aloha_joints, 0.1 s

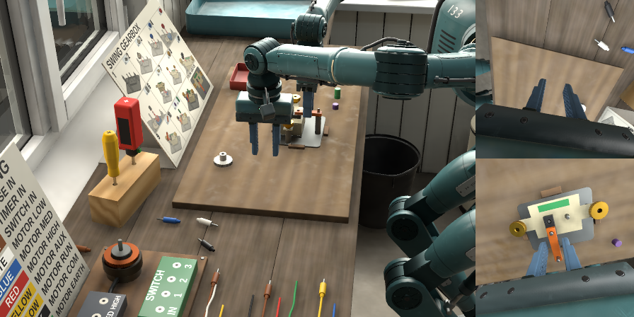R joints 91 11 -95 91 91 -85 81, 429 21 88, 0 0 -100, -1 -100 0, 26. L joints 119 50 -124 92 -72 79 125, 491 304 143, -1 0 -100, 100 0 -1, 32. Torso joints 292. Base. Camera 288 1635 973, 16 -83 -54, -98 -18 -2
[2.068, 0.876, -2.173, 1.614, -1.258, 1.374, 2.178, 0.29, 1.583, 0.198, -1.650, 1.595, 1.583, -1.491, 1.410, 0.24, 0.292, 0.000, 0.000, 0.000]

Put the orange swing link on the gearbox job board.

[2.068, 0.876, -2.173, 1.613, -1.258, 1.374, 2.177, 0.29, 1.579, 0.198, -1.653, 1.596, 1.578, -1.487, 1.411, 0.24, 0.292, 0.000, 0.000, 0.000]
